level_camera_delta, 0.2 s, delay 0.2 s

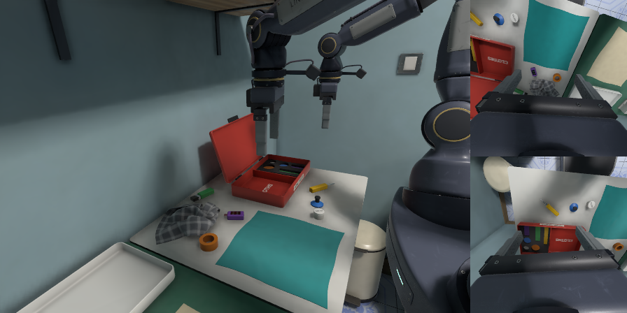R 287 203 825, 0 100 0, -34 0 -94, 110. L 67 177 550, 0 100 0, -34 0 -94, 110. Base. Camera 451, -1 36 93, 100 4 0

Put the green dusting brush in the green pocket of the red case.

R500499499 L500499499500500500500 B525408424
